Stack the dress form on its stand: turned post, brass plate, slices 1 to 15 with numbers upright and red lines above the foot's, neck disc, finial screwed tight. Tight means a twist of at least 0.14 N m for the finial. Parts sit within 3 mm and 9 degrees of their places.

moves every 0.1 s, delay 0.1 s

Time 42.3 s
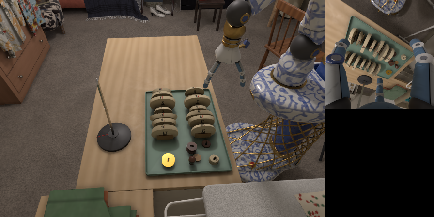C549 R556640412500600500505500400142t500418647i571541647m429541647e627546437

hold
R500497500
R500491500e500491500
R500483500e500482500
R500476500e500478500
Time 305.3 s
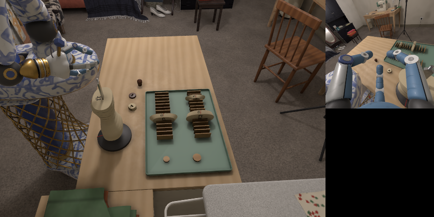C549 R437615408567534566537561430038t500473646i524513646m477513647e387532419

R525495514478475494500
R528498511478475493500
R530501509479475492500
R531504507480474492500
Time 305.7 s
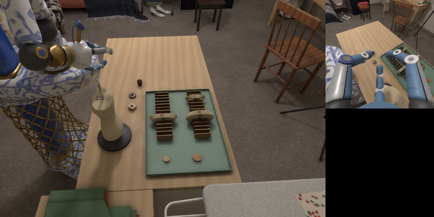C549 R448615414543552573570532436038t500473646i524513646m477513647e392531424

R532506506481474492500
R535509504481474491500
R536512503482473490500
R536514502483473490500
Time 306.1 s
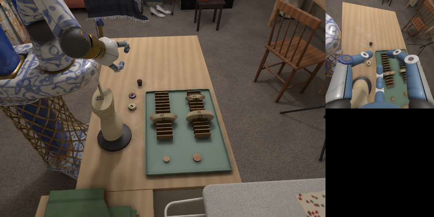C549 R464620415519570569595504470038t500473646i524513646m477513647e401534421

R537515501483473490500
R538517500484472490500
R540520498484472489500
R541522497484472489500
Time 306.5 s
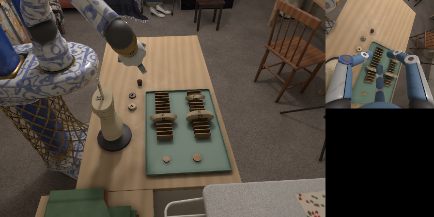C549 R479628415505582557599488508038t500473646i524513646m477513647e414540418

R540523497485472489500
R541525495485472489500
R542526494485471489500
R542527494486471489500
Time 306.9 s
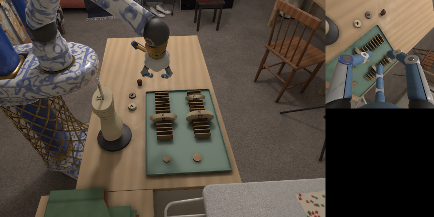C549 R499640412497593536579480558038t500473646i524513646m477513647e429551417

R542528494486471489500
R543529493486471489500
R544530492486471489500
R544531491487470488500
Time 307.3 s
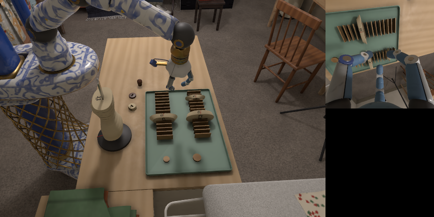C549 R516651409499598519547484587038t500473646i524513646m477513647e442565419

R543532491487471488500
R541533491487473489500
R537533492488475490500
R526532494492482492500
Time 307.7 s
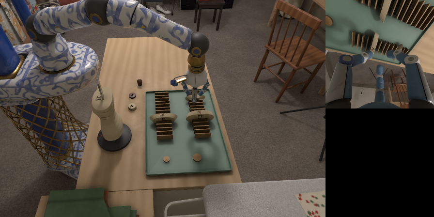C549 R536667405510599503501497600038t500473646i524513646m477513647e452582422

R514528495495490495500
R506520497
R501511498
R499505499
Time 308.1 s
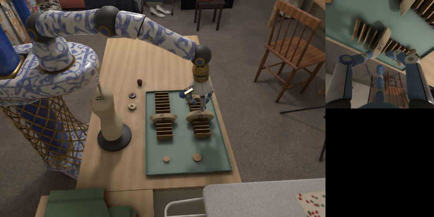C549 R539674405513599501495500600038t500473646i524513646m477513647e454588422

hold
hold
R500505500500500499500
R499510500
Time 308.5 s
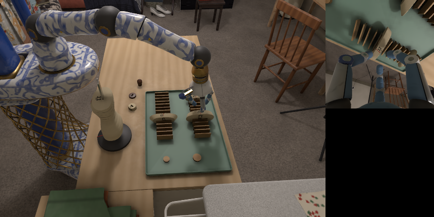C549 R539675404514599500496500600038t500473646i524513646m477513647e454588422

R499515500
R500518499500501499500
R500518500
R499516500
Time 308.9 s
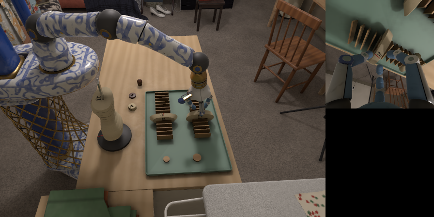C549 R538683404515599500496500600038t500473646i524513646m477513647e455592421

R500511500
R500507500
R500504500
hold
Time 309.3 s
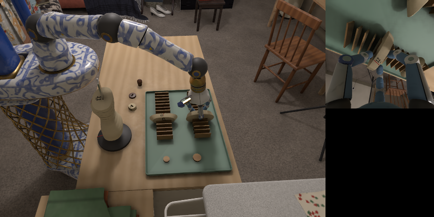C549 R538686404515599500496500600038t500473646i524513646m477513647e455594421

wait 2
Rt500505500i496498500m505497500
Rt500510500i491495500m509495500
Rt500503499i495497498m505497498
Rt500513494i482490491m518490490
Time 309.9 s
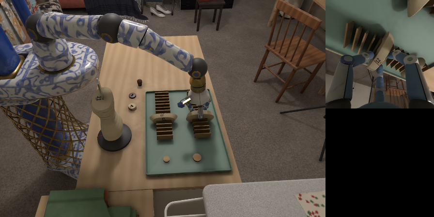C549 R538686404515599500496500600025t500479646i518510646m482511647e455594421

Rt500524487i471483480m530483479
Rt500530482i467480474m533480473
R500497500t500529482i476482480m523482480
R500492500t500528483i476482479m523482479
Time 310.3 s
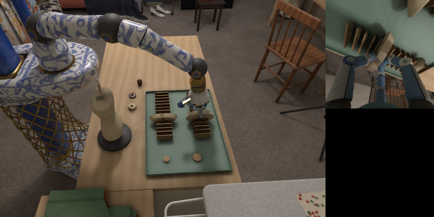C549 R538686404515599500496500600008t500483644i506507641m495508640e455594421

R498483500501501500500
R496473499502503501500
R490463498503509503500i477482478
R482456497506518506500
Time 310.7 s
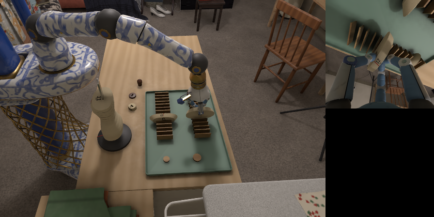C549 R537677404514599502500498600007t500483644i506507641m495508641e453586421

R475452496509524508500
R471452494511528509500
R469454494512530510500
R469454494512531510500
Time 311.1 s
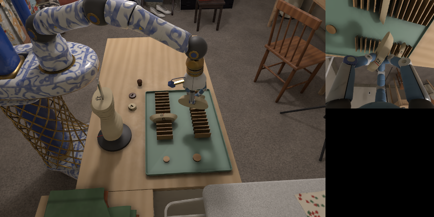C549 R524654402505599513543486589007t500483644i506507641m495508641e446572418

R469456494512530510500
R468458494512530511500
R468459493513530511500
R468461493513530510500
